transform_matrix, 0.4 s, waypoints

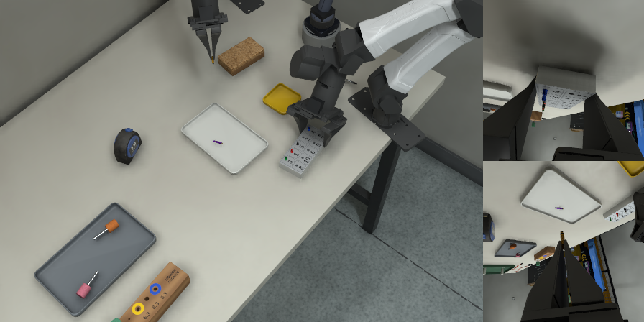R 339 -4 162, 30 53 -79, -86 51 0, 3. L 236 243 14, 55 17 -82, -30 95 0, 60. Camera 814 806 1120, -30 -47 -83, -79 61 -5
right matrix: -0.404 -0.863 0.304 0.339 -0.684 0.505 0.527 -0.004 -0.608 0.005 -0.794 0.162; gripper: 0.003
left matrix: -0.778 -0.301 0.551 0.236 -0.246 0.954 0.174 0.243 -0.578 0.000 -0.816 0.014; gripper: 0.060

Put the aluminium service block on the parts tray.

right matrix: -0.394 -0.867 0.304 0.339 -0.687 0.498 0.530 -0.004 -0.611 0.001 -0.792 0.162; gripper: 0.000
left matrix: -0.790 -0.302 0.533 0.230 -0.239 0.953 0.185 0.246 -0.564 0.019 -0.825 0.019; gripper: 0.049
